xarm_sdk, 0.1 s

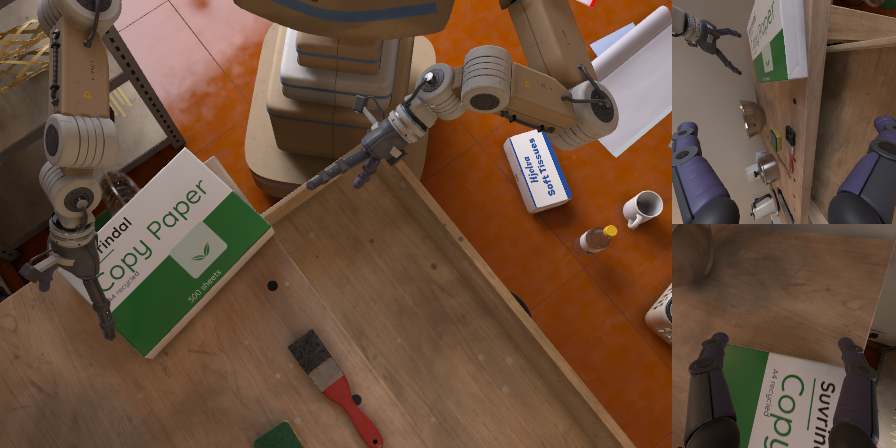R 709 -329 260, 64 -11 -76, -41 -89 -21, 126, tips 0 -74 146, 0 74 147. L 465 42 274, 62 -65 -44, -32 31 -90, 126, tips 0 102 126, 0 -102 129. Camera 771 95 1323, -23 -3 -97, -14 99 0
right.set_servo_cartesian([709.5, -328.8, 260.1, -164.2, -37.8, -34.5])
right.set_gripper_position(850)
right.move_thumb(0.0, -74.4, 146.1)
right.move_index(0.0, 73.7, 146.7)
left.set_servo_cartesian([465.4, 42.4, 274.4, -116.4, -0.6, -135.9])
left.set_gripper_position(850)
left.move_thumb(0.0, 101.9, 126.2)
left.move_index(0.0, -101.9, 128.9)

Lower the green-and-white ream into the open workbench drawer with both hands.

right.set_servo_cartesian([709.9, -328.1, 254.5, -164.2, -37.8, -34.5])
right.move_index(0.0, 73.6, 146.8)
left.set_servo_cartesian([465.2, 42.2, 268.6, -116.4, -0.6, -135.9])
left.move_thumb(0.0, 102.5, 125.9)
left.move_index(0.0, -102.2, 128.7)
